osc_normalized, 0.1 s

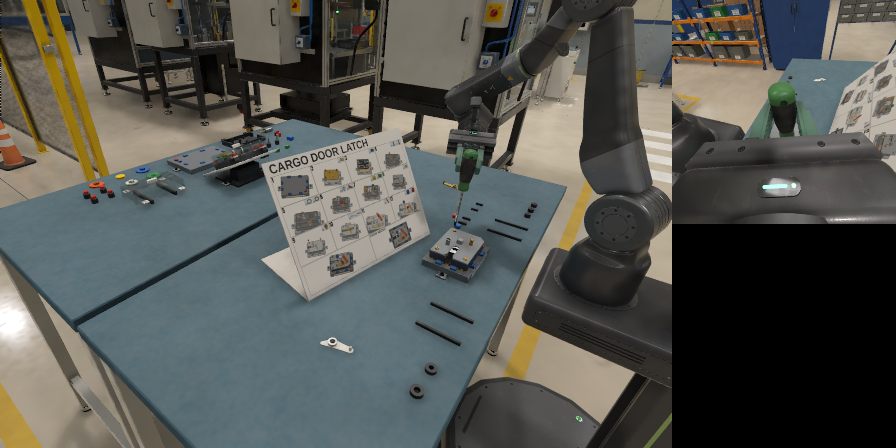R 385 41 221, -32 91 -28, 94 33 0, 32. Base. Camera 141 887 553, 51 -69 -52, -80 -60 2

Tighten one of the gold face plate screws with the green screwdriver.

[0.001, 0.000, 0.000, -0.003, 0.001, 0.018, 1.00, 0.000, 0.000, 0.000]
